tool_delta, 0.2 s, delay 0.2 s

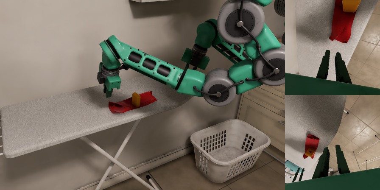R 192 459 997, -34 94 -2, 91 33 -24, 20. L -148 473 892, -19 92 34, 43 39 -81, 17. Base. Camera 1453, 0 47 88, 100 0 0

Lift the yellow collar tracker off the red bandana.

L518479531475499495507 B500500500
